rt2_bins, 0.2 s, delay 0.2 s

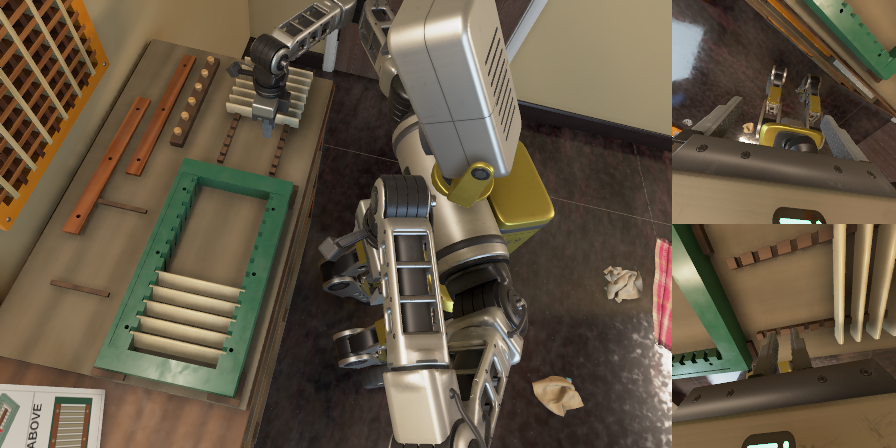R 321 -332 106, 3 7 -100, -39 -92 -8, 18. L 217 103 285, 0 0 -100, 0 -100 0, 110. Base. Camera 403 340 950, -20 -42 -89, -97 20 12

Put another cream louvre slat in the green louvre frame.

0 120 109 129 121 132 128 214 128 128 128 128 128 128 0 128 128 128
